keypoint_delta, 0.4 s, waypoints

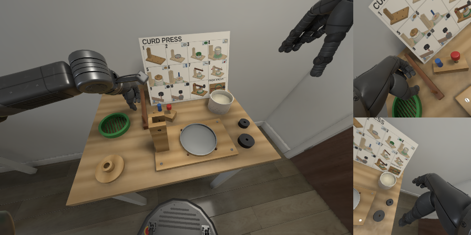R 274 119 273, 0 100 0, 7 0 100, 96, tips 15 -12 123, 21 106 124, 4 106 125, -13 107 122, -28 104 102. L -169 327 348, 2 100 1, 0 1 -100, 28, tips 15 -25 124, 21 -68 125, 4 -68 125, -13 -69 121, -28 -71 109. Base. Head 4 40. Camera 431, -1 77 64, 100 1 0

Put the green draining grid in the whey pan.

R499500500501500500501500500 L380545521496502514498499505t500500500i500500500m500500500r500500500l500500500
